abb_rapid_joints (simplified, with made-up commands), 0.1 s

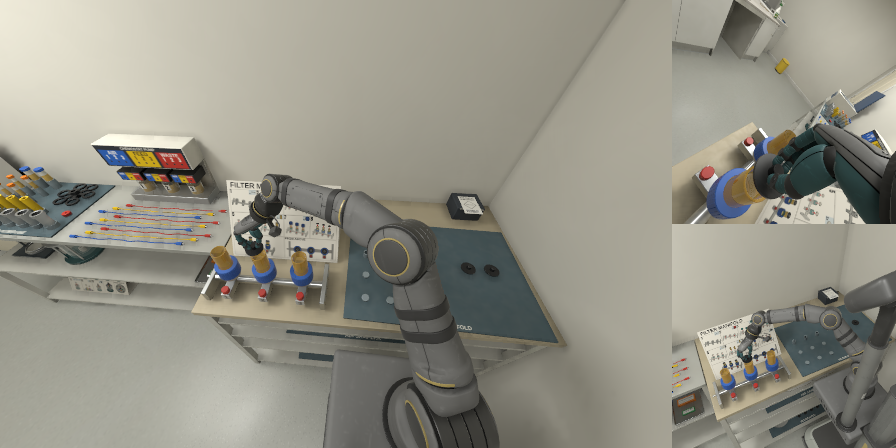R joints -20 44 41 68 2 52 -54, 385 448 1044, 0 0 -100, -16 99 0, 10, tips 12 27 104, 18 50 106, 3 50 105. Torso joints 578. Base. Camera 19 169 1550, 68 8 -73, 11 -99 0
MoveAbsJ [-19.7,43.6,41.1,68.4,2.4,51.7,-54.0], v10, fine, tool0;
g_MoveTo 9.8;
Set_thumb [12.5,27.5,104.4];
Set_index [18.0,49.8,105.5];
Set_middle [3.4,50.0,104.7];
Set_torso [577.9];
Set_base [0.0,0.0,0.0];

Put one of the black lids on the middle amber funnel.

MoveAbsJ [-19.3,43.4,41.2,68.8,2.5,51.6,-54.2], v20, fine, tool0;
g_MoveTo 0.0;
Set_thumb [13.4,33.2,102.8];
Set_index [17.6,44.3,103.7];
Set_middle [3.5,48.9,104.3];
Set_base [0.1,0.0,0.0];
